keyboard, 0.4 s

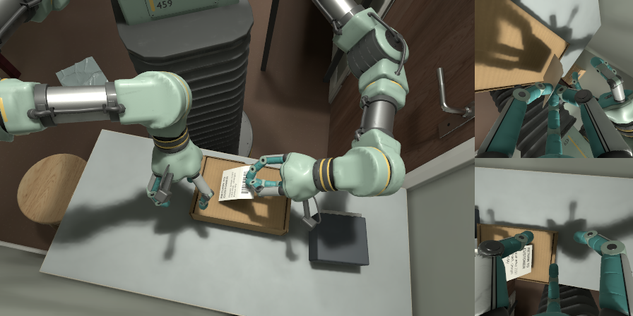R -86 570 154, 6 93 -36, -81 25 52, 73, tips 0 -45 146, 38 22 146, -38 22 147. L 55 564 183, -75 65 14, -47 -38 -79, 0, tips 0 5 147, 8 -6 146, -7 -4 146. Base. Camera 1534, 4 92 38, 100 -4 0

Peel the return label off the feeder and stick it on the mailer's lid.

L> d3 f20 s1
